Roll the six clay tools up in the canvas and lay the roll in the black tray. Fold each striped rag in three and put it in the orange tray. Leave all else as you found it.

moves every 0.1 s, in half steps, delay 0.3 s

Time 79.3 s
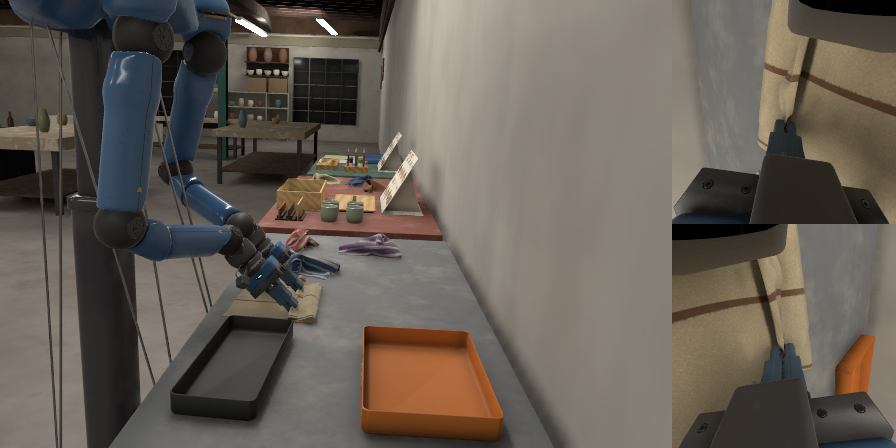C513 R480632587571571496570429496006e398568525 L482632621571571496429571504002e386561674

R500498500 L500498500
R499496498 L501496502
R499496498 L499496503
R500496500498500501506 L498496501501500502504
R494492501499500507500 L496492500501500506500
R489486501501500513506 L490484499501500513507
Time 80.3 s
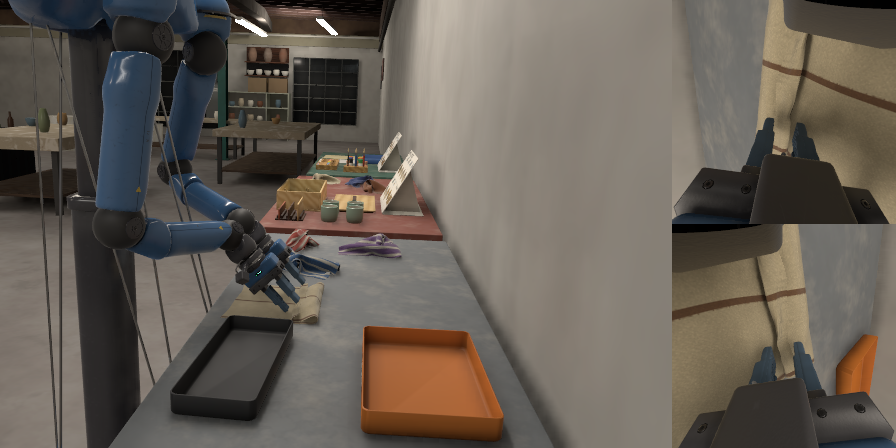C513 R479630587567574496574433496026e397567524 L481630621566575496426567505027e385561674

R511480508502502533500 L511480491502500533500
R516484507502502533513 L513484491502500533513
R519490505502500533500 L516490491502500533500
R518496504502500533511 L518496495502500533511
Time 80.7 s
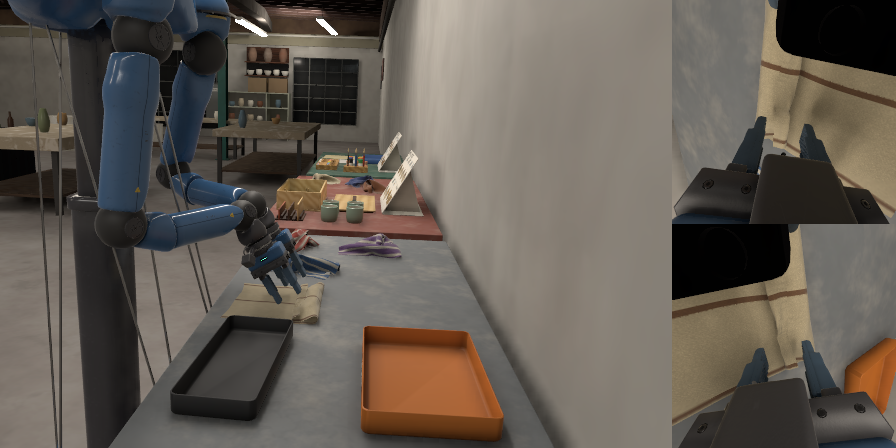C513 R477625588549587497587451495052e398568529 L479625621548587498413549505052e386563668

R517500502501500531500 L519502497502500533500
R518506499500500530507 L517506498501500531507
R517508498500500525500 L515506498500500525500
R513506499502500520504 L513506499502500520504
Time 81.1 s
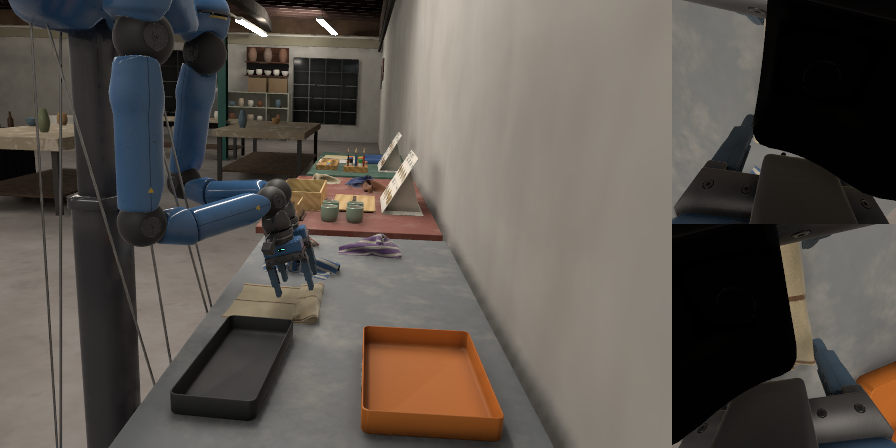C513 R481623590525597499597475494075e406569539 L483622619525597499403525506075e397568657

R509504500502500515500 L509506500502500515500
R504502500501500511500 L506504499501500511500
R503500501 L503500501501500506500
R500500500
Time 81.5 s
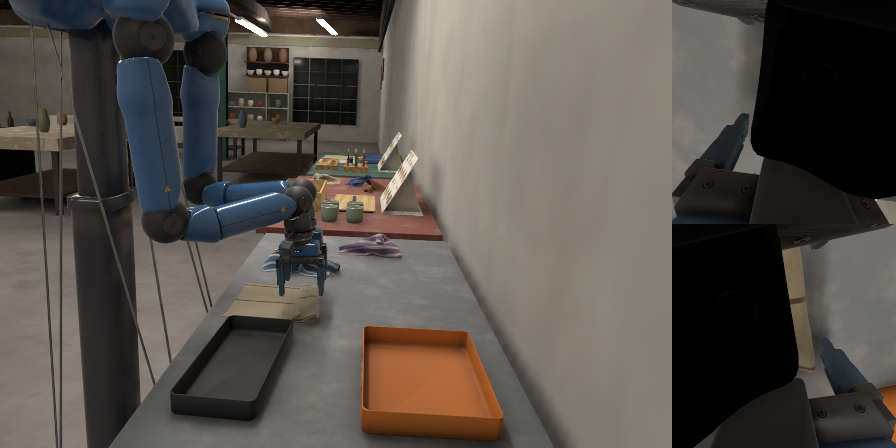C513 R485624589505600500600495494086e415569545 L486624618505600500400505506086e410569650

hold
hold
R502504499 L503506496
R505512497498500501496 L506512494500500500496
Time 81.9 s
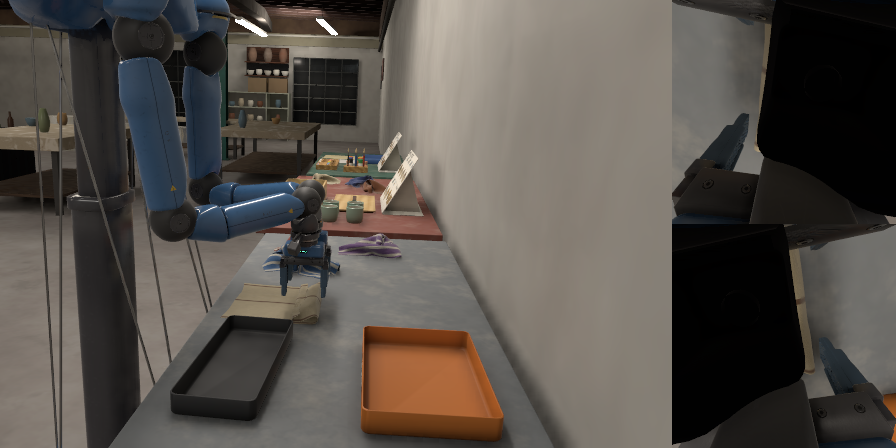C513 R486624589501600500600499494086e418569547 L487624619499600500400499506086e413569648

R510518497 L508518493
R510524497500500500494 L507524492500500500494
R505526497 L503528494
R502526499 L503528496
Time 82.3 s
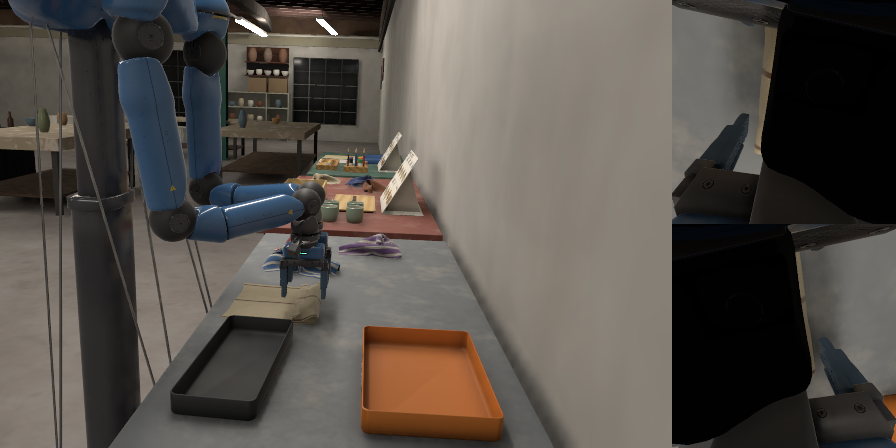C513 R486626589500600500600500494086e418569547 L488626618499600500400499506086e414569648

R500524500 L500522500
R500520500 L500518500
R500514500 L500516500
R500510500 L500510500
